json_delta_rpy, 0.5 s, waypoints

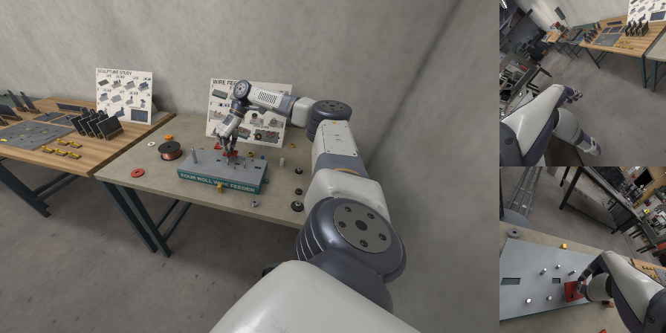R 509 -505 102, 2 -1 -100, 18 98 0, 0, tips 15 38 125, 16 56 126, 6 45 63, -10 43 56, -22 42 51. L 515 366 574, 0 0 -100, -100 0 0, 96, tips 15 12 123, 21 -106 124, 4 -106 125, -13 -107 122, -28 -104 102. Base. Head -55 40. Camera 100 -69 508, 45 -63 -64, -81 -58 0

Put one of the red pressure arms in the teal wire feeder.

{"right": {"position": {"x": -1.6, "y": -1.0, "z": -9.6}, "rotation": {"roll": -2.0, "pitch": -2.1, "yaw": -6.8}, "thumb": {"thumb_x": 2.5, "thumb_y": 13.7, "thumb_z": -4.4}, "index": {"index_x": 2.2, "index_y": -13.7, "index_z": -5.1}, "middle": {"middle_x": 0.0, "middle_y": 0.1, "middle_z": 0.4}, "ring": {"ring_x": -0.1, "ring_y": 0.2, "ring_z": -0.1}, "little": {"little_x": 0.4, "little_y": 0.0, "little_z": -0.1}}, "left": {"position": {"x": -0.1, "y": 0.0, "z": 0.0}}, "base": {"forward": 0.0, "left": 0.1, "turn_left": 0.0}, "head": {"pan": 0.7, "tilt": -0.6}}
